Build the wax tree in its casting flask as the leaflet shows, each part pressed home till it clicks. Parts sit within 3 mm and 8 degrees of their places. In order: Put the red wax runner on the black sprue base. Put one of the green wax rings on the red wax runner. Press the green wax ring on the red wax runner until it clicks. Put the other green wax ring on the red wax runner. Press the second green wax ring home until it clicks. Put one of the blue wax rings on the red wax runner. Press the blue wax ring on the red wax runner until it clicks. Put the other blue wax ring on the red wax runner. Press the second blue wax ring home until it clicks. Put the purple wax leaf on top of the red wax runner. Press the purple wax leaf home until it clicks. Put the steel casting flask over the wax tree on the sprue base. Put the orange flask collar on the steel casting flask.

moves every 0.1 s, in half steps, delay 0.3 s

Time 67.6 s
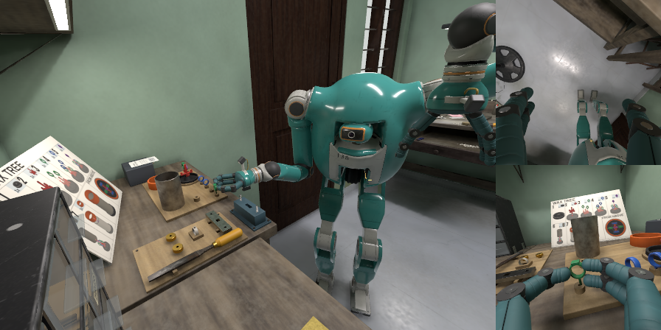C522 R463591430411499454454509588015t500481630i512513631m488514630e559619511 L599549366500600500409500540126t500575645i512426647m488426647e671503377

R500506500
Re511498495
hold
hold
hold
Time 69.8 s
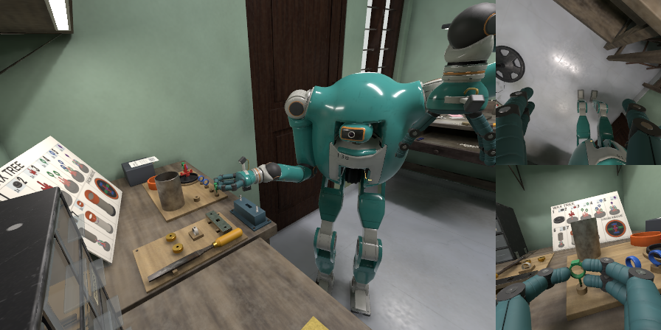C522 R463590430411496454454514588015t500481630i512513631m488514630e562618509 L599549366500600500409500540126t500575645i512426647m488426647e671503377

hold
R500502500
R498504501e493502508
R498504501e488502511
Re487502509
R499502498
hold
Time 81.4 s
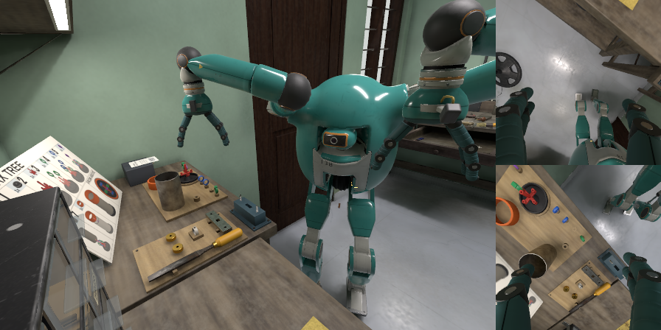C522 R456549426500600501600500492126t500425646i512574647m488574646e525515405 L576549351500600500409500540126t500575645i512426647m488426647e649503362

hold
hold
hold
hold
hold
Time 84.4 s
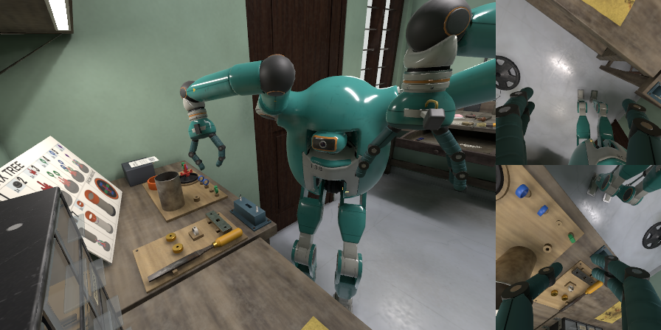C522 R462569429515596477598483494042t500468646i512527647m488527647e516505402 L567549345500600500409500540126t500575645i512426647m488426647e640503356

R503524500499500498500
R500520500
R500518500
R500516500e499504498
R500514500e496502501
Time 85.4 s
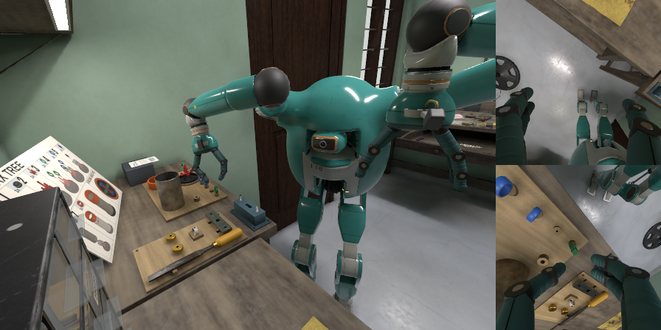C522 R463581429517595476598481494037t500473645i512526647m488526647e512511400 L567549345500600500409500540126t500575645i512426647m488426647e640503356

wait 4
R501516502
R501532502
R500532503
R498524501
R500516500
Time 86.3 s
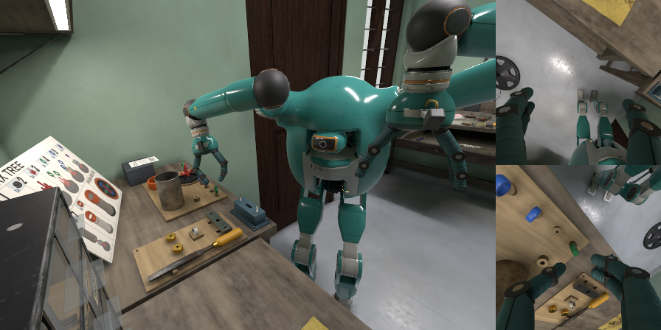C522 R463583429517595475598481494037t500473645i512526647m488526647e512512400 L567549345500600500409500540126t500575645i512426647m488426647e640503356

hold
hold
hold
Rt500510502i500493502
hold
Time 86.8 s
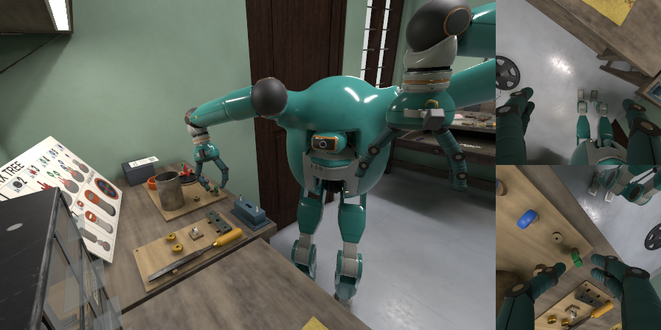C522 R463589429517595476598481494037t500473645i512526647m488526647e511516399 L567549345500600500409500540126t500575645i512426647m488426647e640503356

Rt500511501i500492501
Rt500512499i500489499
Ri500489498
Ri500490499
Ri500494499
Rt500502499i500494499
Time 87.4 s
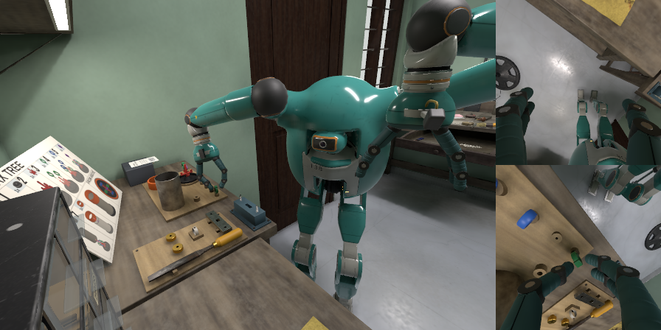C522 R463589429517595476598481494018t500487647i512516648m488526647e511516399 L567549345500600500409500540126t500575645i512426647m488426647e640503356

Rt500504498i500491497
Rt500505497i500489496
Rt500506496i500488495
Rt500507496i500487494
R500498500t500509496i500487494
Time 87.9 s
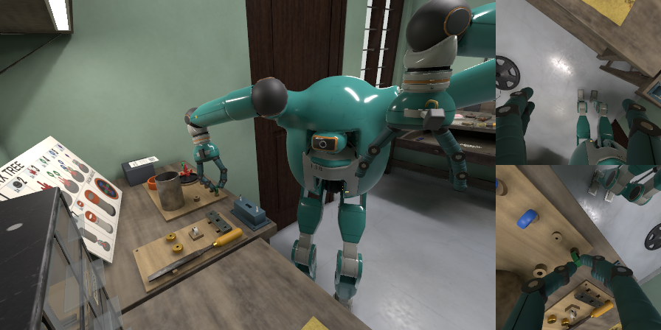C522 R463589429517595476598481494011t500489646i512510647m488526647e511516399 L567549345500600500409500540126t500575645i512426647m488426647e640503356

R500486500
R498470501
R491458509500498500500
R481452519500496500500
R464460536500492500500
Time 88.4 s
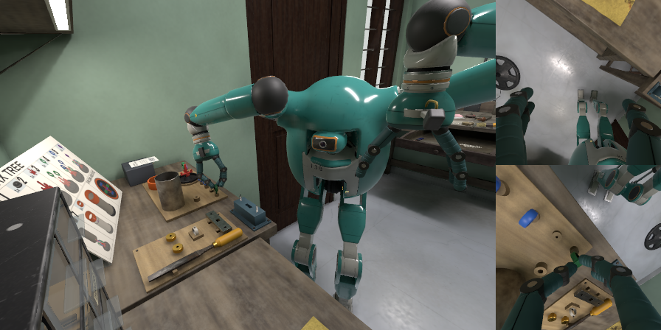C522 R463587429517595475598481494011t500490645i512508647m488526647e511515400 L567549345500600500409500540126t500575645i512426647m488426647e640503356

R446470555500488500500e421472523
R434482566500488500500e404480531
R431488568500488500500e404488535
R434494566501490502500e411492541
R439496562501490502500e421494541
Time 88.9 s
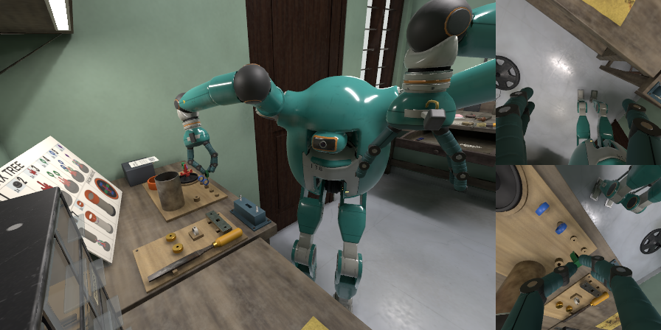C522 R453576439518595476598481501011t500490645i512508647m488526647e501508403 L567549345500600500409500540126t500575645i512426647m488426647e640503356

R449498555500490500500e433502537
R454498546498492501500
R461498538500492503500
R470500530501494502500
R480504520500496500500
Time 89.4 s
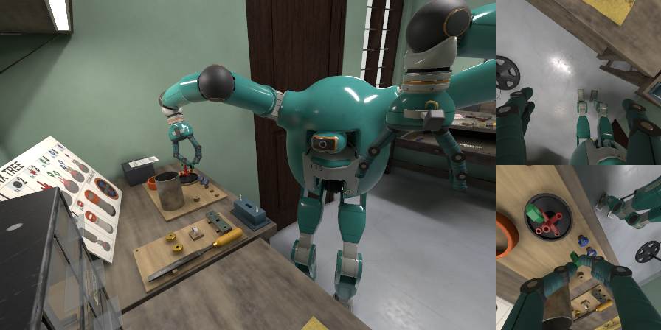C522 R437575456521595478598481511011t500490645i512508647m488526647e477506414 L567549345500600500409500540126t500575645i512426647m488426647e640503356

R488508511500498500500
R495506504501498502500
hold
hold
hold
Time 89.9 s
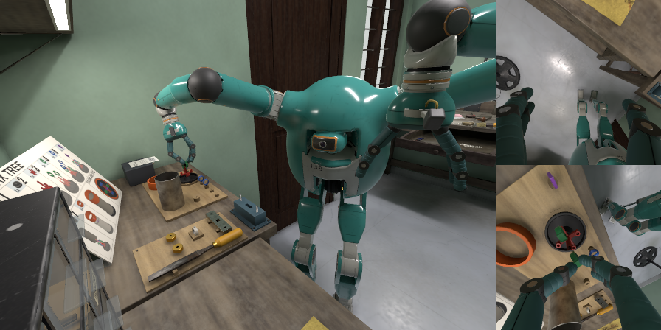C522 R431576462521595479597482515011t500490645i512508647m488526647e469507420 L567549345500600500409500540126t500575645i512426647m488426647e640503356

hold
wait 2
R501508502502496496500
R501512504504492492500
R500512503502494493500
R502508499
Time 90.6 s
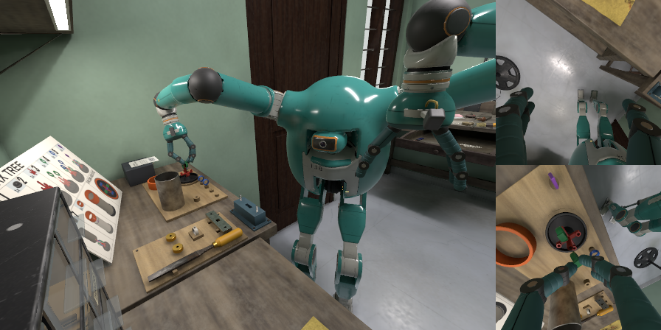C522 R431576462521596480597482516011t500490645i512508647m488526647e469507420 L567549345500600500409500540126t500575645i512426647m488426647e640503356

R502506496
R502504496
R502506499
R500506500
R498504501
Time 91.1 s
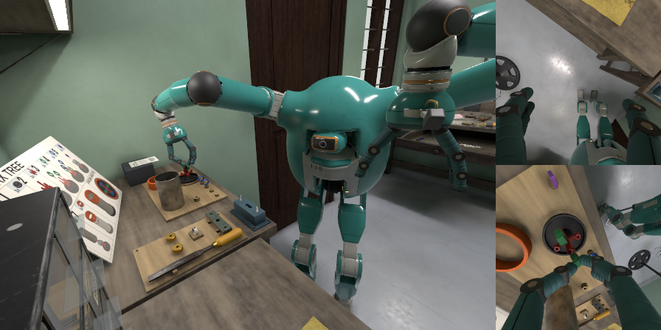C522 R431578462525595482596478519011t500490645i512508647m488526647e468509420 L567549345500600500409500540126t500575645i512426647m488426647e640503356

hold
hold
hold
Rt500501500i500499500
Rt500501500i500499500
Rt500499500i500501500m500502500
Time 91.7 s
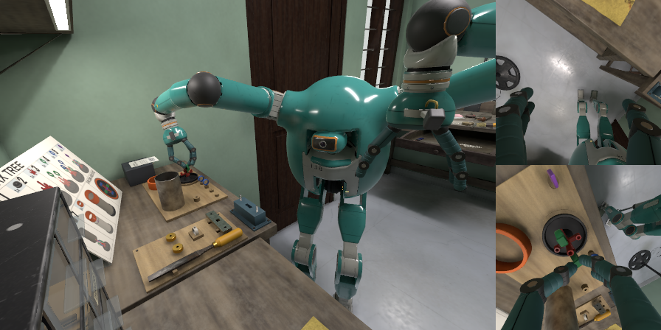C522 R431579462525595482596478519011t500490645i512508647m488526647e468510420 L567549345500600500409500540126t500575645i512426647m488426647e640503356

Rt500497499i500502499m500503500
Rt500496499i500503499m500505500
R500498500t500488500i500512499m500508500
R500492500t500486501i500516500m500509500
R503486500501500502500i500513500m500505500
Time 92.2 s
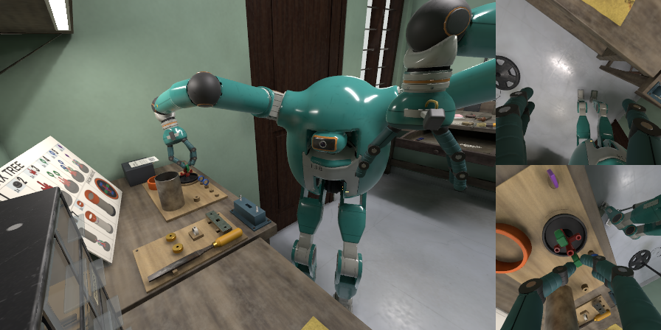C522 R431579462525595482596478519015t500487645i512511647m488528647e468510420 L567549345500600500409500540126t500575645i512426647m488426647e640503356

R508486501505502506500t500494500m500500499
R517486503511504515500m500496500
R530492503521506525500m500494500
R536496506526508533500m500493500
R529498506520506527500m500494500
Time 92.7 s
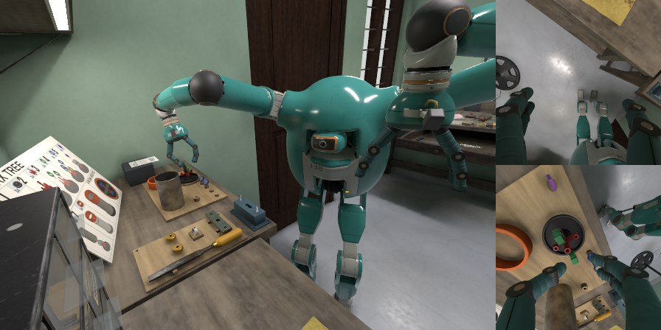C522 R432577462522596484597481517040t500473646i512526647m488535646e470509419 L567549345500600500409500540126t500575645i512426647m488426647e640503356

R518500504512504516500
hold
hold
hold
hold
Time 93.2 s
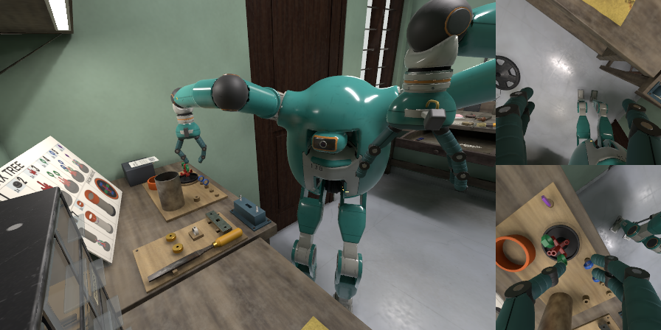C522 R439576464500600499599500510037t500473645i512526647m488527646e486512407 L567549345500600500409500540126t500575645i512426647m488426647e640503356

hold
R502502499501498502500
R502504499
R502506499
R500508500
R500506500500494500500
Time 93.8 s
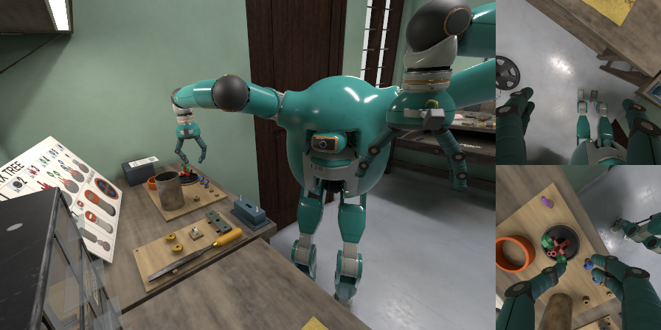C522 R439576464500600500599500511037t500473645i512526647m488527646e487513407 L567549345500600500409500540126t500575645i512426647m488426647e640503356

R500502503500490500500
R500502503500488500500t500499500
R500504503500488500500
R500506503502492499500
R501508502
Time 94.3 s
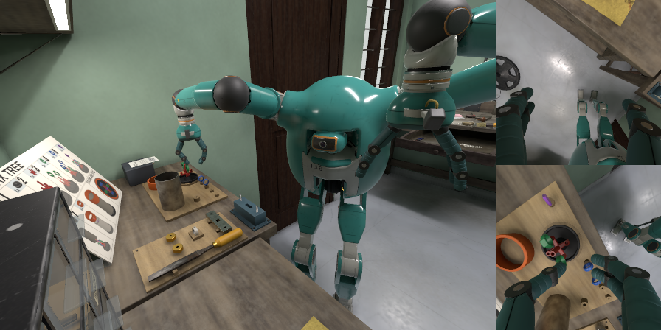C522 R439577464500600500599500515036t500473645i512526647m488527646e487513406 L567549345500600500409500540126t500575645i512426647m488426647e640503356

R500512500t500498501
R500516500499500498500
R501518502
R501518502t500497502
hold
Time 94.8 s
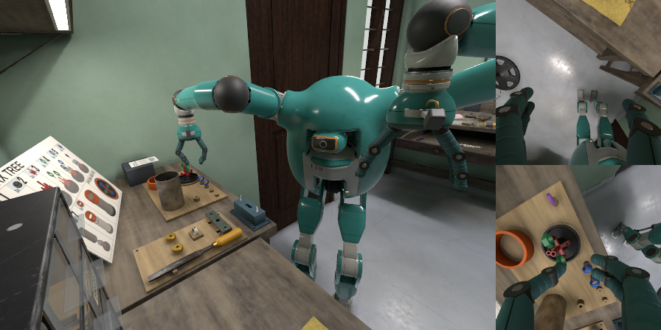C522 R439578464499600501598501521036t500474644i512526647m488527646e487513406 L567549345500600500409500540126t500575645i512426647m488426647e640503356

hold
hold
R501502502500500497500t500496503
R501488502502500499500
R498476501
R500468497499500498500t500501499
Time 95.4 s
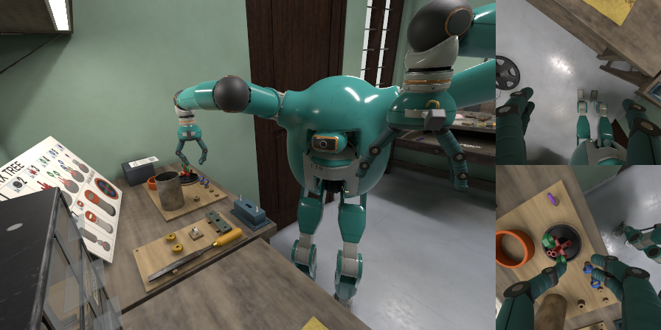C522 R439578464497600500598503521036t500474645i512526647m488527646e487513406 L567549345500600500409500540126t500575645i512426647m488426647e640503356

R511478482492496489500
R521498465485492479500t500502498
R522522459483492477500
R520538463486494481500
R515544477489496485500
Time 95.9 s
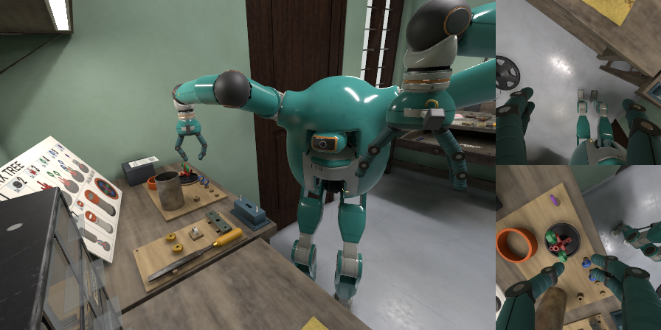C522 R440573463500600498598500522039t500471646i512526647m488527646e488510407 L567549345500600500409500540126t500575645i512426647m488426647e640503356

R507542490492498493500e487510502
R502534496e491510501
R500524500e494510499
R500512500e499506498
R500504500
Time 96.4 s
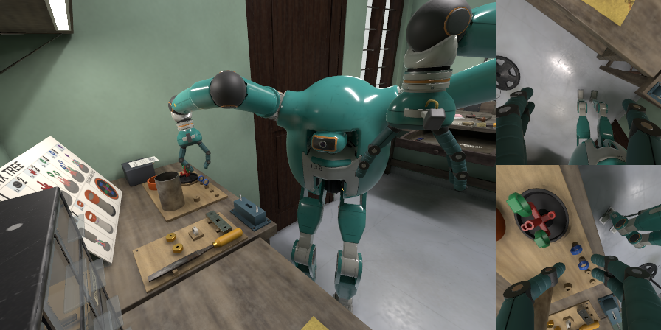C522 R445582455516598487595488528038t500472645i512526647m488527646e485510408 L567549345500600500408500540126t500575645i512426647m488426647e640503356

hold
hold
hold
hold
hold
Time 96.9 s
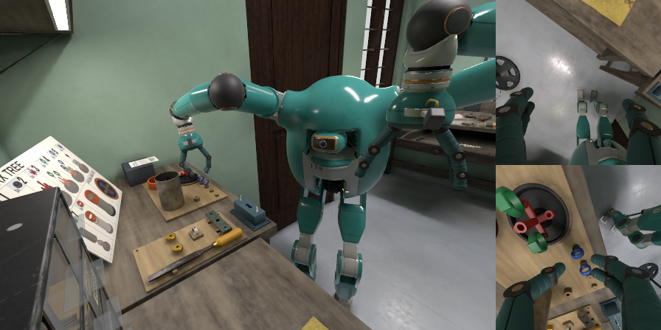C522 R445585455516598486595489528038t500472645i512526647m488527646e484512408 L567549345500600500409500540126t500575645i512426647m488426647e640503356

R500516500500498497500t500504500i500495500m500495500
R497532500500496497500
R497534500t500504500i500495500
R500526500t500504500i500495500m500495500
R501514502t500504500i500495500m500496500
Rt500504500i500495500m500496500
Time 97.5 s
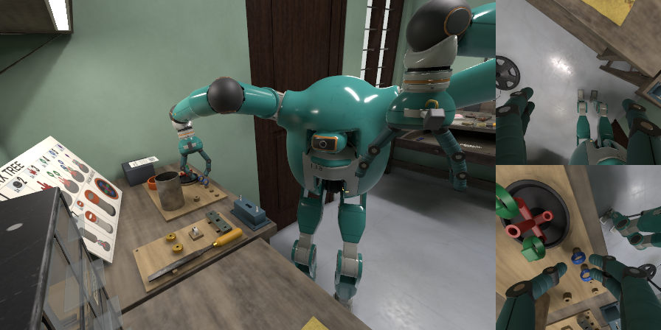C522 R445589455517598487595487529031t500475645i512523647m488523646e483514408 L567549345500600500409500540126t500575645i512426647m488426647e640503356

Rt500504500i500499500m500495500
Rt500504500
Rt500504500m500495500
Rt500504500m500495500
Rt500499500m500495500
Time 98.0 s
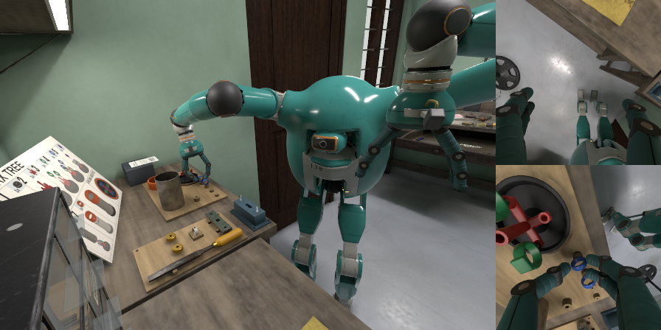C522 R445592455517598487595487529021t500481645i512519647m488517646e482516408 L567549345500600500409500540126t500575645i512426647m488426647e640503356

R499502498t500499500m500495500
Rm500495500
Rm500495500
R497500500m500495500
Rt500501500m500499500
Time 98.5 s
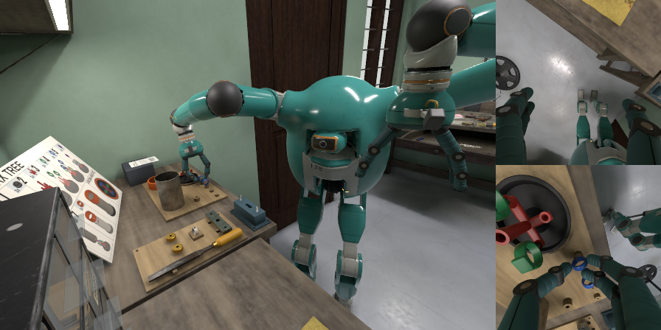C522 R445592455517598487595487529016t500482645i512520647m488511647e482516408 L567549345500600500409500540126t500575645i512426647m488426647e640503356

Rt500506498i500494498m500497498
Rt500511496i500490497m500494497
Rt500513495i500488496m500492496
Rt500506498i500491498m500497499
Rt500502500i500492498m500501501
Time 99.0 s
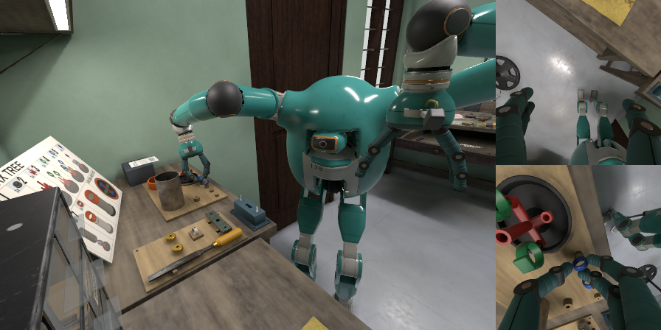C522 R444592455517598487595487529012t500484645i512520647m488505646e482516408 L567549345500600500409500540126t500575645i512426647m488426647e640503356

R500496500
R500484500
R500468500500494500500t500504498i500491497
R497452502500480500500
R493446508500464500500
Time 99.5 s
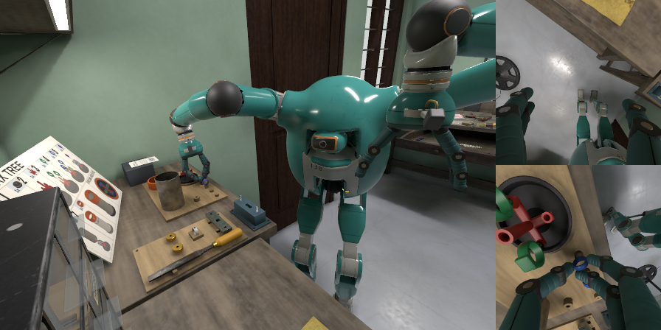C522 R444591455517598487595487529009t500485645i512520647m488502645e482516408 L567549345500600500409500540126t500575645i512426647m488426647e640503356

R488456514498448501500
R484468519500434500500
R484480522500430500500
R482488523500430500500e491480511
R481494524500428500500t500505498i500492498m500499499
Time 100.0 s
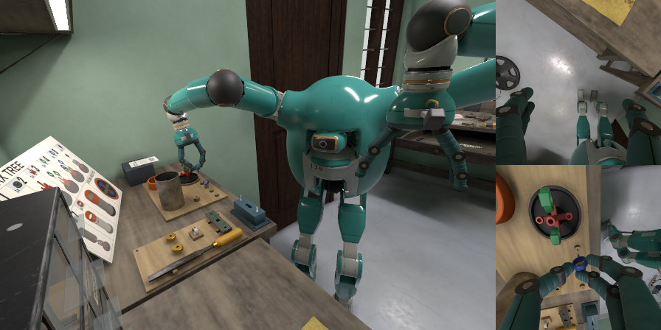C522 R442579457520598492581488558009t500485645i512519647m488503645e483509409 L567549345500600500409500540126t500575645i512426647m488426647e640503356

R481496524500428500500
R482498523500430500500t500506498
R484500522500430500500t500507498i500491498m500499500
R485502521498428501500t500505499i500492498m500500501
R487506519498434501500
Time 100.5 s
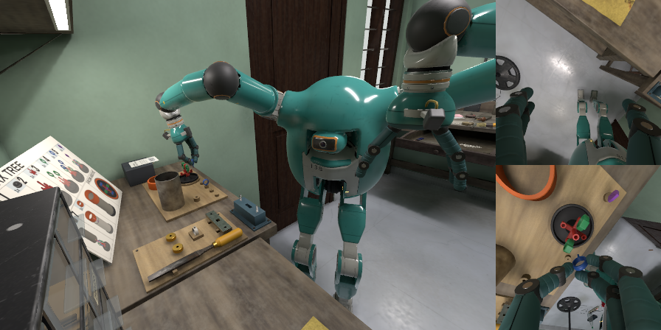C522 R437577464521598507527488596008t500485645i512519647m488502644e481505412 L567549345500600500409500540126t500575645i512426647m488426647e640503356

R492512513500452500500i500491497
R496514505501472502500t500505498
R498508501500486500500
hold
hold
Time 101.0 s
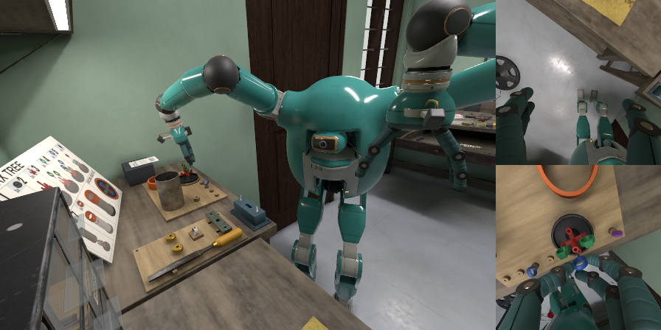C522 R434579469515598516473489595008t500485645i512519647m488502645e481501414 L567549345500600500409500540126t500575645i512426647m488426647e640503356

hold
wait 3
R498506501501502502500
R497510502501504502500
R498508501
R501506502
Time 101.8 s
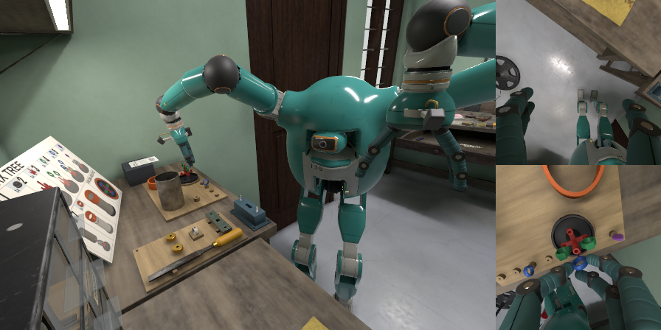C522 R434579469514598516469489594008t500485645i512519647m488502645e481501414 L567549345500600500409500540126t500575645i512426647m488426647e640503356

R504506502
R504506502
R500504500
R500504500
hold
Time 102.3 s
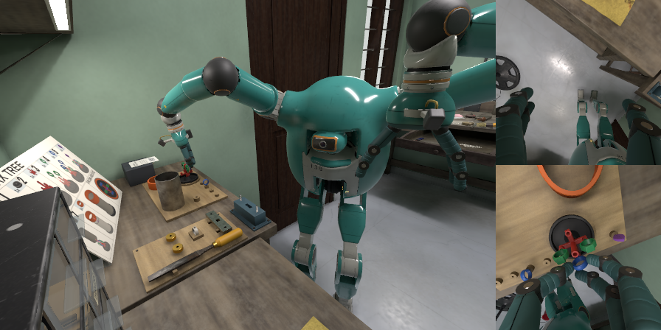C522 R434581469514598516471488595008t500485645i512519647m488502645e481502414 L567549345500600500409500540126t500575645i512426647m488426647e640503356

R500502500
hold
hold
hold
Rt500503499i500495499
